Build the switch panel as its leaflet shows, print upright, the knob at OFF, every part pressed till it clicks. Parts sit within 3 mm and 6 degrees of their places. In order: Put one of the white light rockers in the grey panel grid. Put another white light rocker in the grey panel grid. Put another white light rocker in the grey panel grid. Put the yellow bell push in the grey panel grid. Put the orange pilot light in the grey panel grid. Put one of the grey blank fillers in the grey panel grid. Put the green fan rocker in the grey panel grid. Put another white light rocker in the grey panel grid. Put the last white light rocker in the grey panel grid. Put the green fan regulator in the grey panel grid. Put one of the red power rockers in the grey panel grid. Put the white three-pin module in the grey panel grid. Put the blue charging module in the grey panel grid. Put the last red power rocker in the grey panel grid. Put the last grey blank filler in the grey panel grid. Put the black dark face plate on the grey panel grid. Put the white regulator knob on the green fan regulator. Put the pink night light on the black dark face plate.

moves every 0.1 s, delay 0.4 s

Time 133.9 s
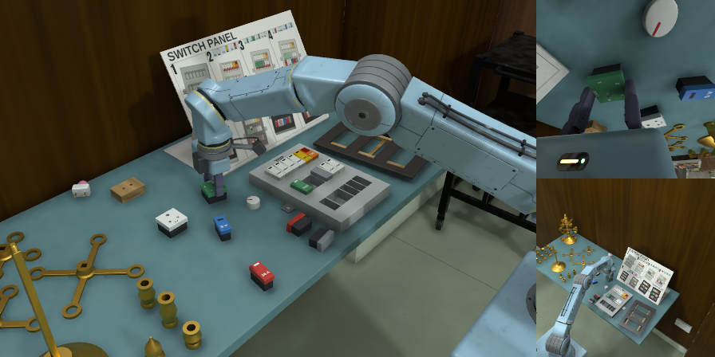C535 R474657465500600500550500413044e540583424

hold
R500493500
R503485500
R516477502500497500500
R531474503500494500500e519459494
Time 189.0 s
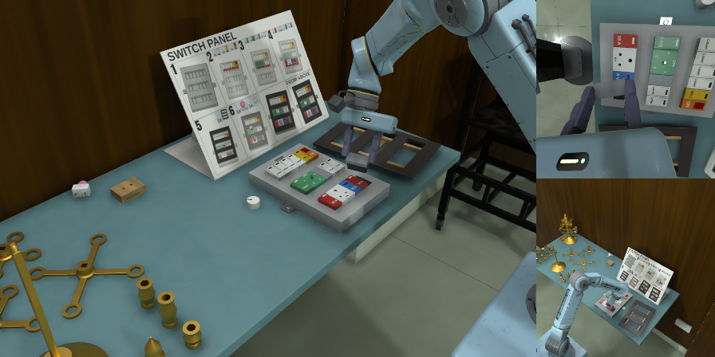C535 R542637470473585454414500551043e572546429

R500506500
hold
hold
hold
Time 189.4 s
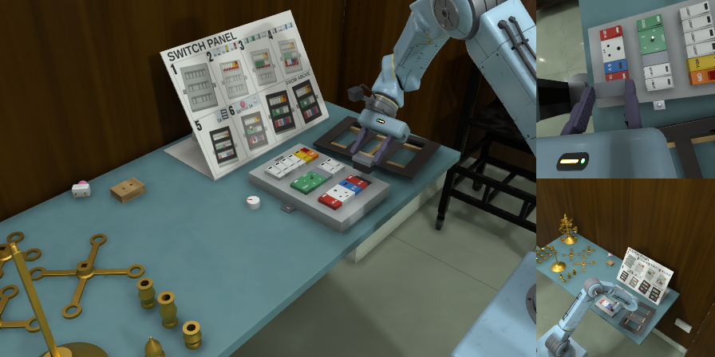C535 R547643478450567446427500568043e577554446

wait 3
R500502500500501500500
R499504500
R499509499
R500513499
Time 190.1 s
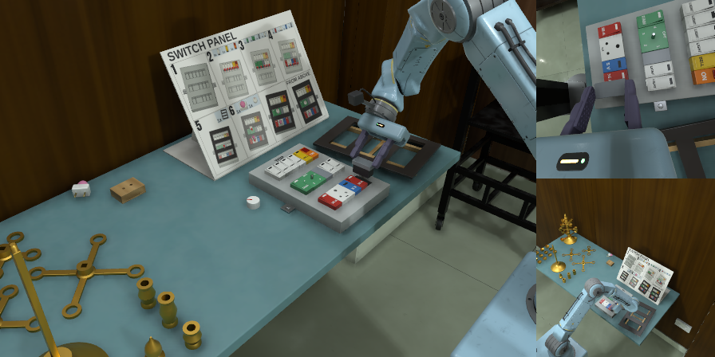C535 R547644478450567445427500568043e577555446

R500514500
R500513500
R500508500
hold
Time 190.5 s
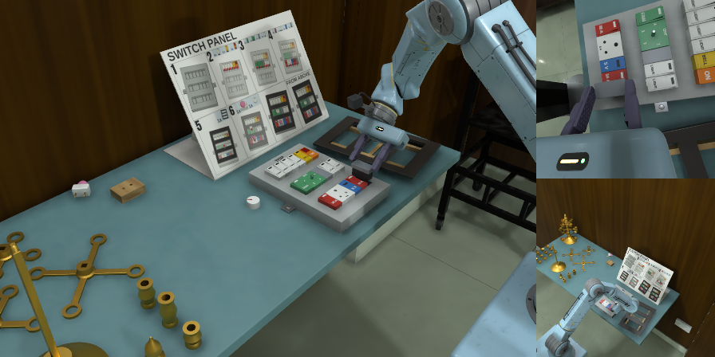C535 R546647478449567446427500568043e576556447

R500502500501500501500
hold
hold
R500507500e494505500
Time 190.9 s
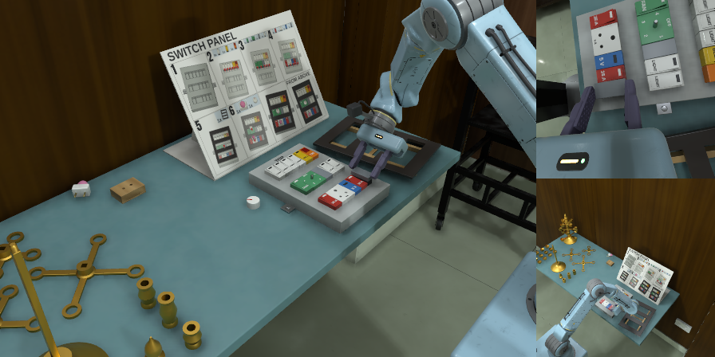C535 R546651478449567446427500568043e575559449

R500513499
R499515500
R500516500
R500514500
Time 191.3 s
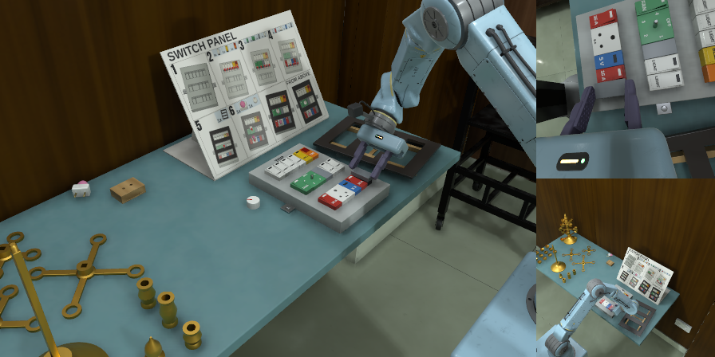C535 R547651478449567446427499569043e575559449

hold
R499512499
hold
R499511499
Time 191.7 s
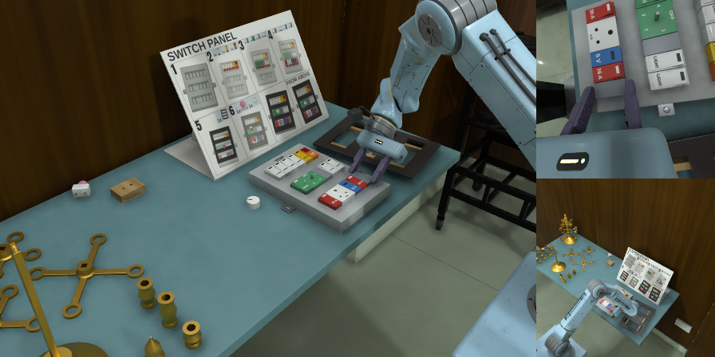C535 R547654478448566445427500569043e574561450

R499506500
R499500500
R499499500
R499498500502500500510
R499498500501500500509
hold
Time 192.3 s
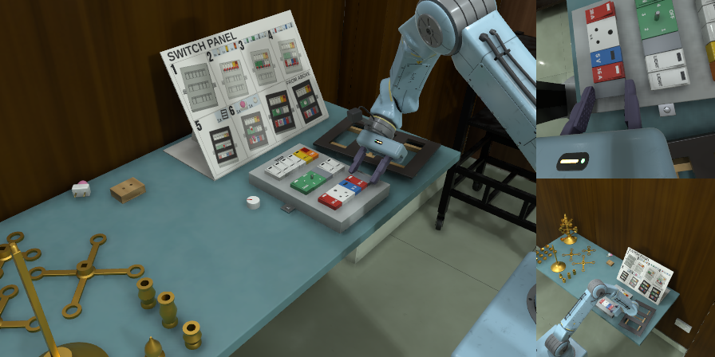C535 R547654478449566445427500569043e574561450

hold
hold
hold
R500493501
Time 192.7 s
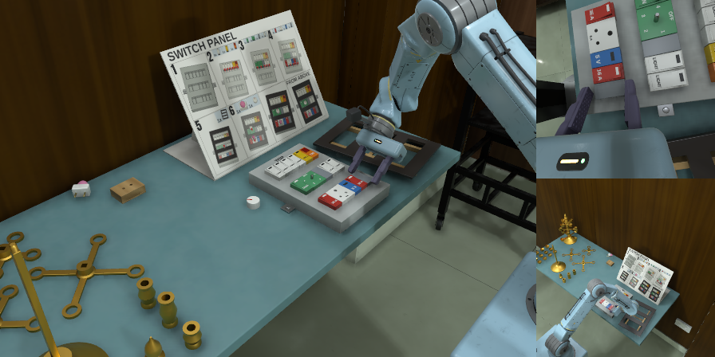C535 R546654478449567446427500568053e574561449

R502485502500502501500
R511479509499511502500
R523478519497521503477
R538482528496528505500
R549488534496533506500
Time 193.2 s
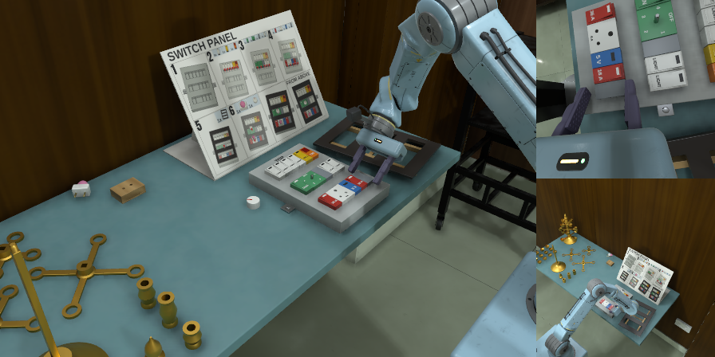C535 R546653478449567446427500568053e574560449

R553493537497534507500e529497515
R554497537498533507500
R555500536499533507500
R555501535500533507500
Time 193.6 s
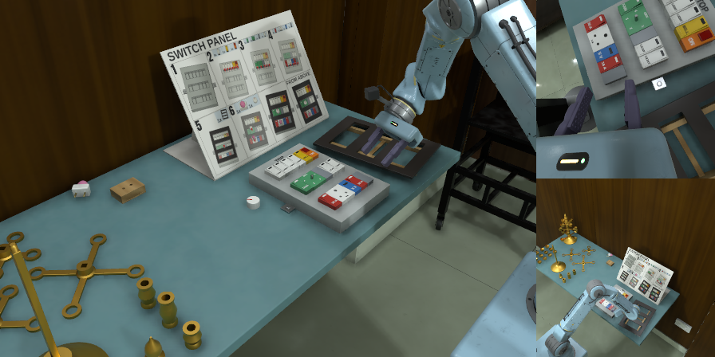C535 R556644485433563460449499586045e583553450

R553504534501533507500
R552507533502533507500
R544509527502530506500e510513515
R534511519502525504500
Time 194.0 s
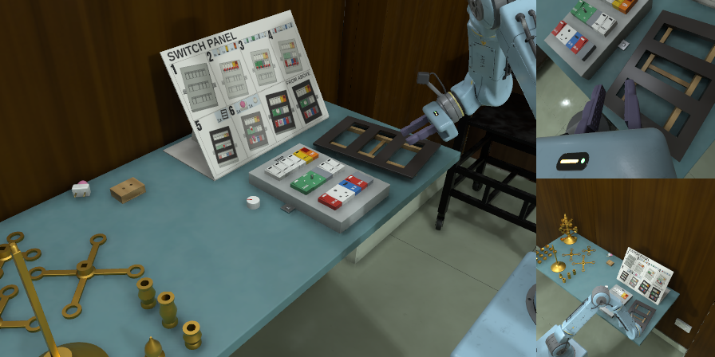C535 R579642501415553497497500600030e596553457

R519510512502517503500
R509509506501510502500
R503506501
R500502500500501500500
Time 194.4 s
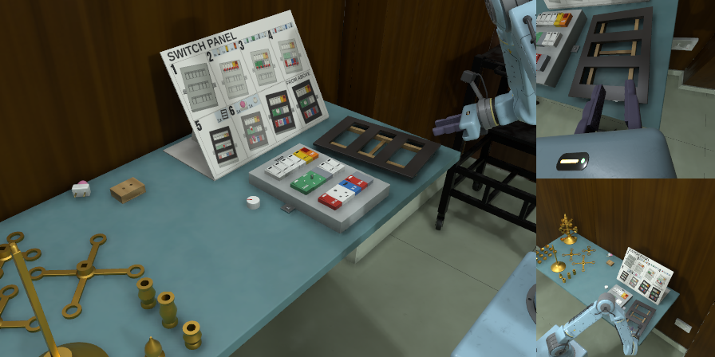C535 R601644515419544539543500590030e604557464

hold
R499500500
hold
hold
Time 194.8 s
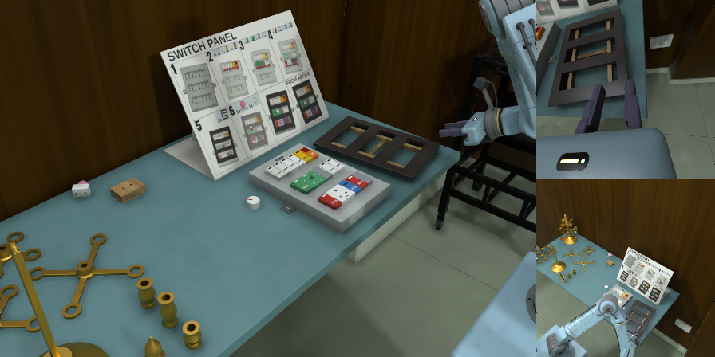C535 R607648518426541553558500581030e604561467

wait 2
R497504502
R493508505
R486515510
R482520513
R480521514
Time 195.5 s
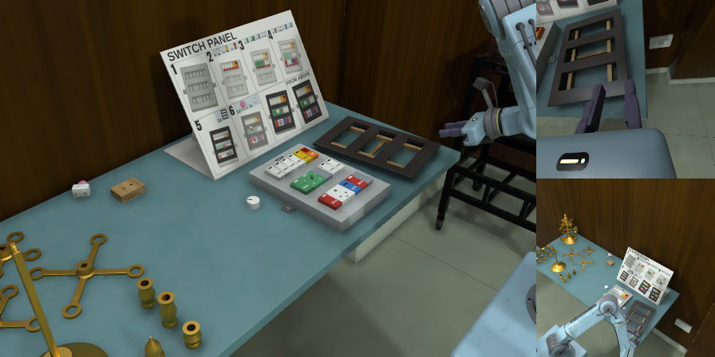C535 R607648518426541553558500581030e604561467

R483516512501500500500
R487510509
R492506506500500500495
R497503502
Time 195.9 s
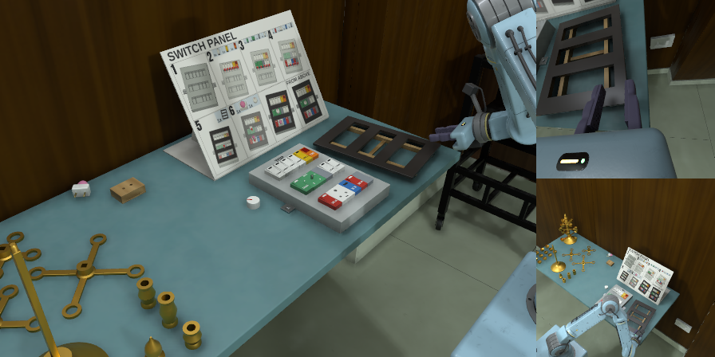C535 R602654522426541553558500581030e600567469

R499501499
R499501499500500500485
hold
hold
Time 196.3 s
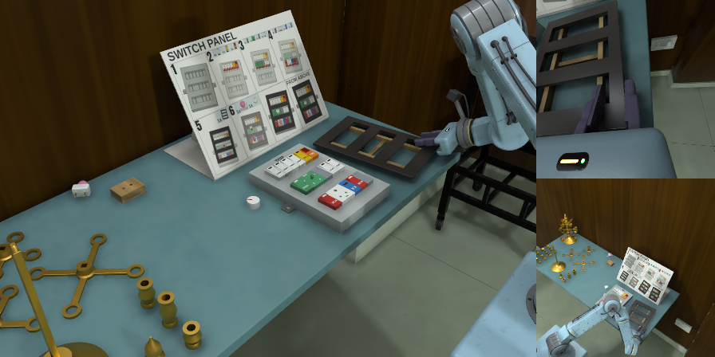C535 R596659526426541553558500581029e595572471

hold
hold
hold
hold
